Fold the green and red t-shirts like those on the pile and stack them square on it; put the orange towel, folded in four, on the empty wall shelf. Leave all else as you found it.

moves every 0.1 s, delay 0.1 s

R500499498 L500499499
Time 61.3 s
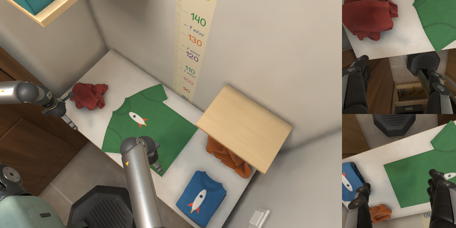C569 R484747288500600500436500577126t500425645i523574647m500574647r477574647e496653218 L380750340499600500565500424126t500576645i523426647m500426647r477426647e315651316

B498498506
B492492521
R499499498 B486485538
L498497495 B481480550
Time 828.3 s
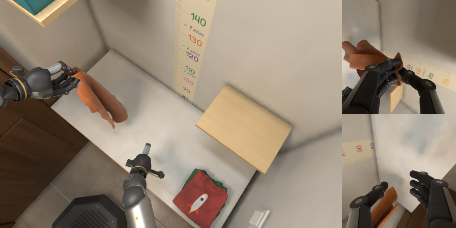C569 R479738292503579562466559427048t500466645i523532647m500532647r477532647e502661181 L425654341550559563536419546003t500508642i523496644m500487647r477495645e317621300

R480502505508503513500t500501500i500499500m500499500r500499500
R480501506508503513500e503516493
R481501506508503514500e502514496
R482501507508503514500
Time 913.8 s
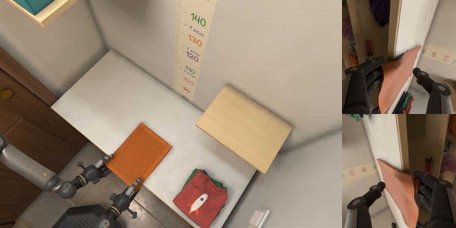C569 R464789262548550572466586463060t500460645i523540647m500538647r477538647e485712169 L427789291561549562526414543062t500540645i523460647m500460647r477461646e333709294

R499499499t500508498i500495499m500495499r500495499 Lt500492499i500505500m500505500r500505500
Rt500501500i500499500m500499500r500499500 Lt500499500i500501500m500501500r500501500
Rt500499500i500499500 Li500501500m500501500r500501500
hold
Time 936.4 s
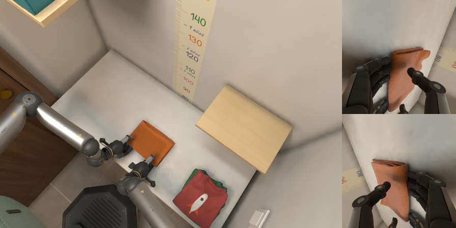C569 R481786291535576555451565442037t500473645i523527647m500527646r477527646e514696209 L451786316546575548545434561037t500528644i523473647m500473647r477474647e368696331

R499501499t500507498i500497499m500497499r500497499 Lt500500501i500501500m500501500r500501500
R499501499t500502500i500497500m500498500r500498500 L499501499t500496500i500502500m500502500r500502500
Rt500504500i500495500m500496500r500496500 Lt500499500
R499500499t500503501m500496500 L499501499t500496500i500505500m500505500r500505500
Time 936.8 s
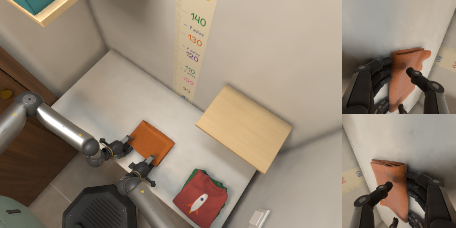C569 R481786291535576555451565442029t500477644i523523646m500524646r477524646e514697209 L451786316546575548545434561031t500525645i523476646m500476646r477477647e368697331

R499501499i500495500m500496500r500496500 Lt500495500r500505500
R499501499t500504500i500495500m500496500r500496500 L499500499i500505500m500505500r500505500
Rt500504500m500496500r500496500 L499500499t500495500i500505500m500505500r500504500
R499500499m500496500r500496500 L499501499t500498500i500501500m500501500r500502500
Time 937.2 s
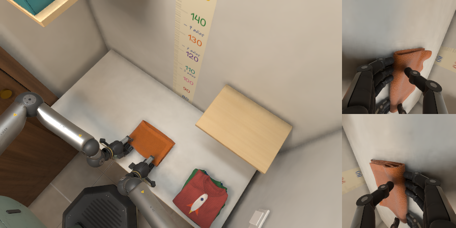C569 R481787291535576555451565442021t500480645i523518646m500520646r477520646e514697209 L451787316546575548545434561022t500521645i523481646m500481646r477482647e368697331

Rm500499500r500499500 Lt500493498i500504499m500504499r500504499
Rt500508498i500495499m500497499r500496499 Lt500499500i500501500m500501500r500501500
R499499500t500513495i500492498m500494498r500494498 Lt500495498i500503499m500503499r500503499
Rm500494498r500494498 Lt500491497i500505499m500505499r500505499
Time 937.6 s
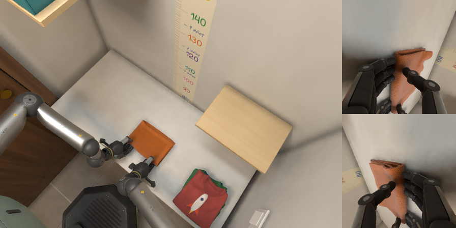C569 R481787291535576555451565442014t500485644i523515646m500517646r477516646e514697209 L451787315546575548545434561015t500517644i523484646m500484646r477484646e368697331

Rt500507497m500495499r500496499 Lt500490496i500506498m500506498r500506498
Rt500501500i500499500m500498500r500499500 Lt500492498i500504499r500504499
Rt500498502r500500501 Lt500496499m500505499
Rt500503500i500498500m500497500r500498500 Lt500492497i500503499m500507498r500503499
Rt500507497i500496499m500495499r500495499 Lt500490496i500504499m500509498r500504499
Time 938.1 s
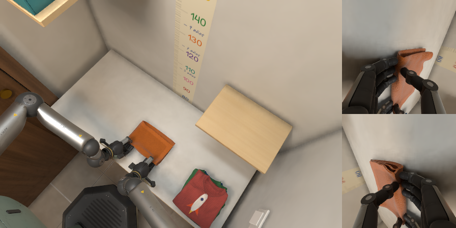C569 R481787291535576555451565442004t500491642i523510645m500513645r477513645e514697209 L451787315546575548545434561010t500512643i523489645m500484646r477489645e368697331

Rt500508497i500495499m500494499 Lr500504499
Rt500508497m500494498r500495499
Ri500497499 Lt500491496i500503499m500511496r500503499
Ri500497499m500493497 Li500502500m500511496
Rt500507497r500497499 Lt500491496i500502500r500503499
Rm500492498
hold
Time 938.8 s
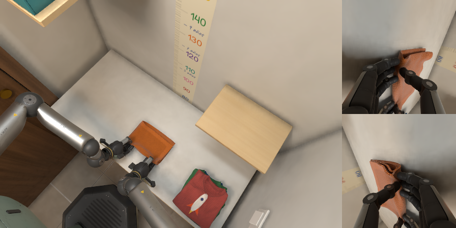C569 R481787291535576555451565442000t500495642i523504644m500513647r477507644e514697209 L451787315546575548545434561009t500510642i523492644m500483647r477492644e368697331

Rt500507497i500498500 Lm500512496
Rm500491497
Rt500507497
Rt500508497i500497499r500497500
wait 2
Rt500508496i500497499m500490497r500497499
hold
R498497500499500501500t500504498i500501500m500492497r500499500 L500497499498500501500t500494498i500500501m500510497r500501500
R498495500497499503500t500498500i500504501m500495498r500502500 L500494498496500503500t500501500i500496501m500506498r500497501
R498494500495499503500t500490502i500510502m500501499r500508501 L499493497496500504500t500509502i500490502m500499499r500490502
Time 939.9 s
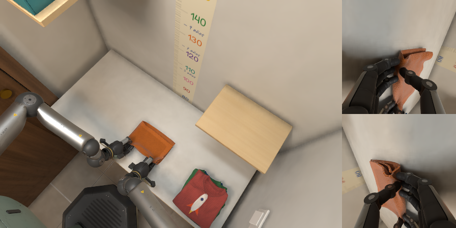C569 R481787291535576555451565441000t500495642i523503644m500513647r477506645e514697209 L451787315545576547545435562009t500510643i523492645m500483647r477492645e368697331

R498493500495500503500t500493503i500506502m500498499r500505502 L500494497496500504500t500506502i500494501m500503499r500494502
R498494500495500504500t500490503i500507502m500502500r500506502 L500495498496500503500t500508502i500493501m500499499r500493501
R499496500496500504500t500495501i500503501m500501500r500502501 L500496499496500503500t500504501i500498500r500497500
R499497500496500503500t500494500i500506500m500505500r500505500 L500496499495500504500t500506500i500495500m500495500r500495500
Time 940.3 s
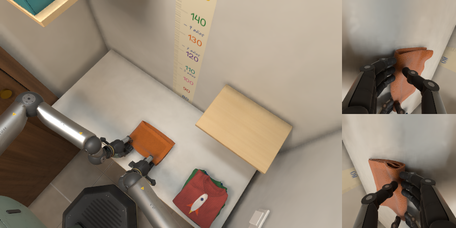C569 R480785291530582549448557437006t500488645i523511647m500512646r477512647e514696210 L451785314541581542549442565015t500517645i523485646m500484646r477485646e369696331

R499497500495500503500t500499500i500501500m500501500r500501500 L500496499495500504500t500501500i500499500m500498500r500498500
R500497500495500503500t500497500i500504500m500503500r500504500 L499496500496501504500t500504499i500496500m500496500r500496500
R500497500495500504500t500499500i500502500m500501500r500501500 L499497500496501503500t500501500i500498500m500499500r500498500
R499497500495500504500t500495500i500505500m500505500r500505500 L500497500495500503500t500505500i500495500m500495500r500495500
